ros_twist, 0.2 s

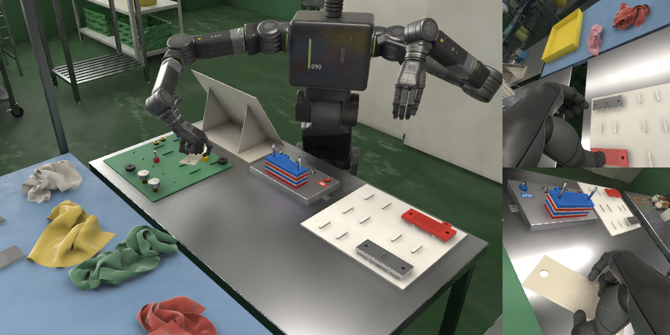R 383 -408 144, -2 -1 -100, 5 100 -1, 31, tips 15 16 111, 16 78 113, 7 45 63, -10 43 56, -22 42 51. L 397 239 383, 0 0 -100, -98 17 0, 68, tips 14 -5 124, 21 -88 126, 4 -88 126, -12 -88 122, -27 -88 110. Base. Camera 1723 125 968, -83 -21 -52, -23 97 -2

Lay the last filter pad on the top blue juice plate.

right_twist: {linear: {x: -0.091, y: 0.214, z: 0.057}, angular: {x: -0.02, y: 0.06, z: 0.75}}
right_gripper: {position: 0.015}
right_thumb: {thumb_x: 0.000, thumb_y: 0.000, thumb_z: 0.000}
right_index: {index_x: 0.000, index_y: 0.000, index_z: 0.000}
right_middle: {middle_x: 0.000, middle_y: 0.000, middle_z: 0.000}
right_ring: {ring_x: 0.000, ring_y: 0.000, ring_z: 0.000}
right_little: {little_x: 0.000, little_y: 0.000, little_z: 0.000}
left_twist: {linear: {x: 0.000, y: 0.000, z: 0.000}, angular: {x: 0.00, y: 0.00, z: 0.00}}
left_gripper: {position: 0.067}
left_thumb: {thumb_x: 0.000, thumb_y: 0.000, thumb_z: 0.000}
left_index: {index_x: 0.000, index_y: 0.000, index_z: 0.000}
left_middle: {middle_x: 0.000, middle_y: 0.000, middle_z: 0.000}
left_ring: {ring_x: 0.000, ring_y: 0.000, ring_z: 0.000}
left_little: {little_x: 0.000, little_y: 0.000, little_z: 0.000}
cmd_vel: {linear: {x: 0.000, y: 0.000}, angular: {z: 0.00}}
